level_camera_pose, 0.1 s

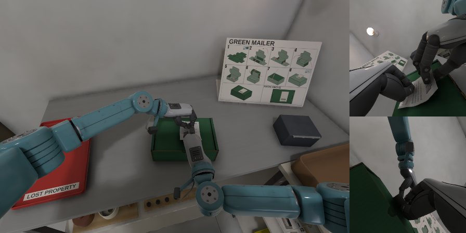R 55 487 339, 4 62 79, -23 -76 61, 0, tips 16 40 123, 21 52 123, 4 47 119. L 57 498 401, 36 93 1, -88 35 -34, 0, tips 15 -45 122, 21 -50 125, 7 -48 122. Base. Head 0 48. Camera 1411, 0 74 67, 100 0 0
R514622335504562579477424561000t500500500i500500500m500500500 L514625350536593501412535466000t500500500i500500500m500500500 B500500500 E500500

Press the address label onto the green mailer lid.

R515621335508571570492430571000t500499500i500501500m500501500 L514628349535594499412533466000t504472484i498522488m498510497
